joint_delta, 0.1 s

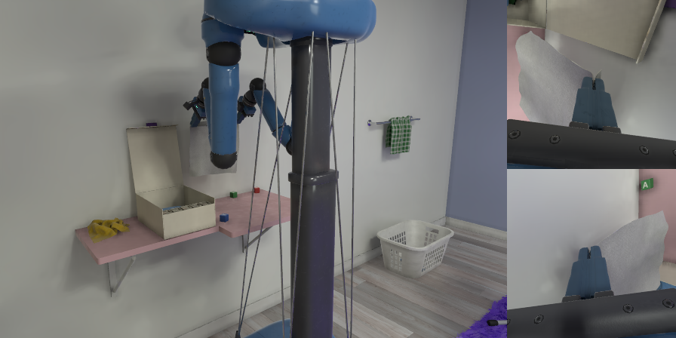R joints -22 6 145 -16 -107 -79, 502 -114 424, 70 1 -71, -71 -1 -70, 2. L joints -21 5 146 -16 -107 -79, 500 128 425, 70 1 -72, 72 1 70, 2. Torso joints 823. Base. Camera -948 902 556, 78 -59 -21, -61 -79 -1

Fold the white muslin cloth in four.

R495503495495501502501 L508499499507503498501 B499462500
